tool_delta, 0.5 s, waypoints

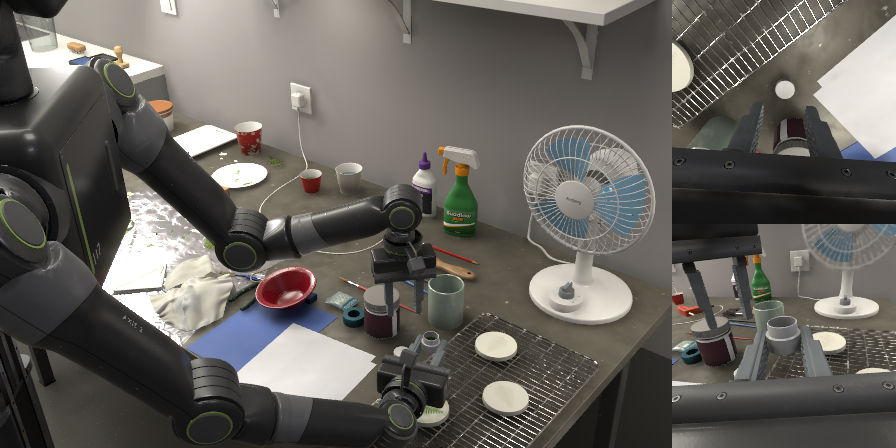R 121 819 1000, 40 1 92, 92 0 -40, 30. L 83 817 1112, 1 100 0, -99 1 -10, 41. Camera 945, -3 50 87, 100 5 0

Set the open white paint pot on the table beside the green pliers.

R500500500500500500470 L596478446499500467500
